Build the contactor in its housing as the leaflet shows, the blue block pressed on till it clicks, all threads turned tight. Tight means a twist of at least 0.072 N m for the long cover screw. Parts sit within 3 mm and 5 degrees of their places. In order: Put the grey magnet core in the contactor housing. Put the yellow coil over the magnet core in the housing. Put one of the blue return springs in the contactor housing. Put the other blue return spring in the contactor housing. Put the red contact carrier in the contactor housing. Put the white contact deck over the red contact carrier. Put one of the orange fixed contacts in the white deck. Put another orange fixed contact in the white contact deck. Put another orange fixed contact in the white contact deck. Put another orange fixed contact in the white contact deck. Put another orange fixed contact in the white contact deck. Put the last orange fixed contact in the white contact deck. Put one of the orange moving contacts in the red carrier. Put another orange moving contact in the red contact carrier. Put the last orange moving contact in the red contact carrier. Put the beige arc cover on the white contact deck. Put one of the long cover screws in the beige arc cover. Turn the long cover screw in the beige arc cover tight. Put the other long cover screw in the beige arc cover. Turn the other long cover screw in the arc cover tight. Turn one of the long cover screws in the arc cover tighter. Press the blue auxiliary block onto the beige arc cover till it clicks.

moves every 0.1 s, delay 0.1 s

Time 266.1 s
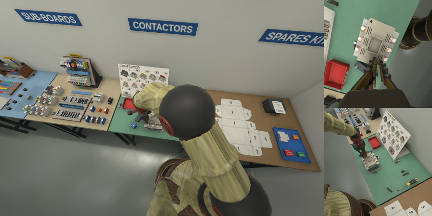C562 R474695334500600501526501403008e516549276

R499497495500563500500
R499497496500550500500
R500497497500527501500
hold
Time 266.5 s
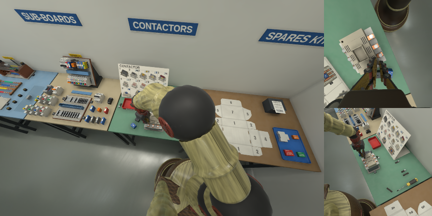C562 R474695332500600501443501418008e516548275

R500497499500501500500
hold
hold
R500497499500500501507
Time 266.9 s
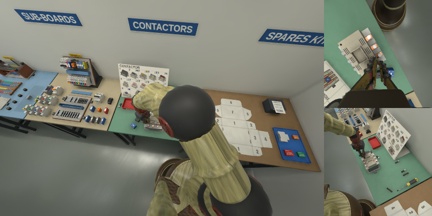C562 R474695332500600500441500419008e516548275

hold
hold
hold
hold
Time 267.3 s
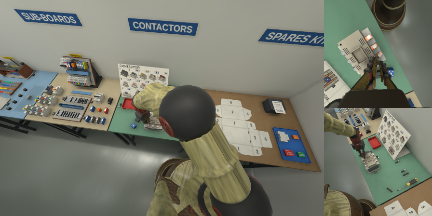C562 R473695332499600500441500420010e516548275

hold
R502499498500496500500
R502499499500476500500
R502498501500453500500
